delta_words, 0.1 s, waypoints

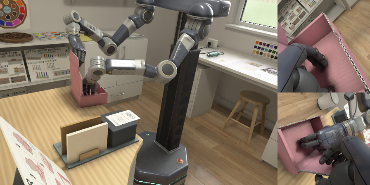R -288 415 1127, -29 92 -25, 79 8 -61, 24, tips 16 30 122, 20 65 123, 4 73 123, -12 75 122, -27 82 109. L -193 551 1040, -3 100 -2, 52 0 -86, 41, tips 16 -22 124, 24 -78 125, 6 -77 125, -10 -40 65, -21 -39 59. Base. Camera 1389, 5 43 90, 99 -10 0

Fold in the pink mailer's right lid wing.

R right 8 up 1 near 1 tipnear 1 cw 7 tipright 1 close 24t502521493i500488498m500488499r500489500l499496501 L right 2 down 10 near 3 tipaway 0 open 4t499505501i500500500m500501500r500500500l499500499 B500500500
